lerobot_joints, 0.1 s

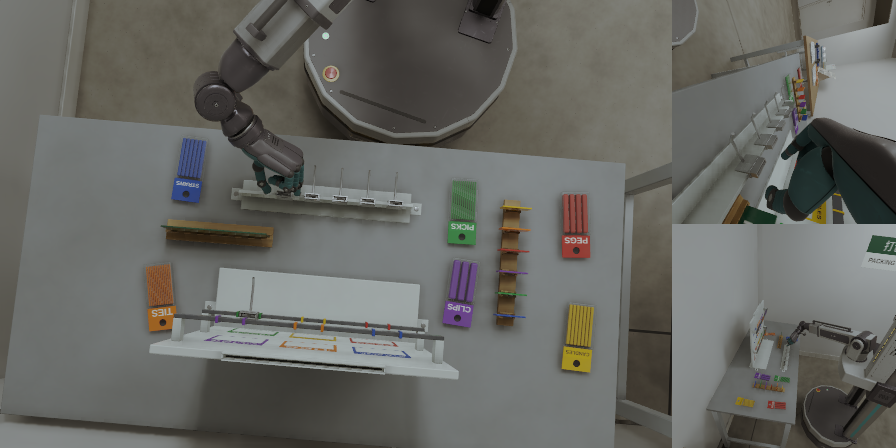R joints 27 72 83 54 -81 -160, 612 -107 838, 63 17 -75, -27 96 0, 22, tips 15 19 122, 15 76 123, 6 36 87, -8 31 78, -18 32 70. Torso joints 668. Base. Camera 757 50 2066, -9 -3 -99, -34 94 0
{"j1.pos": 27.3, "j2.pos": 72.5, "j3.pos": 82.5, "j4.pos": 53.9, "j5.pos": -80.8, "j6.pos": -160.5, "grip.pos": 23, "thumb_x.pos": 14.9, "thumb_y.pos": 19.4, "thumb_z.pos": 121.8, "index_x.pos": 14.7, "index_y.pos": 75.7, "index_z.pos": 123.2, "middle_x.pos": 6.5, "middle_y.pos": 36.2, "middle_z.pos": 86.7, "ring_x.pos": -8.5, "ring_y.pos": 31.3, "ring_z.pos": 78.0, "little_x.pos": -18.4, "little_y.pos": 32.0, "little_z.pos": 70.1, "t1.pos": 667.8, "forward.pos": 0.0, "left.pos": 0.0, "turn_left.pos": 0.0}

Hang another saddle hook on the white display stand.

{"j1.pos": 27.2, "j2.pos": 72.3, "j3.pos": 84.3, "j4.pos": 53.7, "j5.pos": -80.7, "j6.pos": -160.4, "grip.pos": 23, "thumb_x.pos": 14.6, "thumb_y.pos": 19.2, "thumb_z.pos": 121.8, "index_x.pos": 14.6, "index_y.pos": 75.6, "index_z.pos": 123.2, "middle_x.pos": 5.7, "middle_y.pos": 35.8, "middle_z.pos": 86.8, "ring_x.pos": -8.6, "ring_y.pos": 30.6, "ring_z.pos": 77.5, "little_x.pos": -18.1, "little_y.pos": 32.1, "little_z.pos": 70.2, "t1.pos": 667.9, "forward.pos": 0.1, "left.pos": 0.0, "turn_left.pos": 0.0}
